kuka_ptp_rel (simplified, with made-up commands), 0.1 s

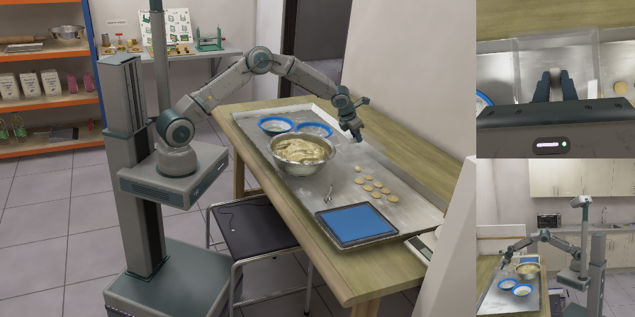R joints -52 53 -25 71 -140 -33 -29, 642 468 105, 37 34 -87, 67 -74 0, 17. Torso joints 449. Base. Camera 759 -1064 837, -34 80 -50, 92 40 1

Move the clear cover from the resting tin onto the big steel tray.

PTP_REL {A1 -0.99, A2 -0.53, A3 0.36, A4 2.29, A5 0.42, A6 1.82, A7 -0.26}
GRIP(7.6)
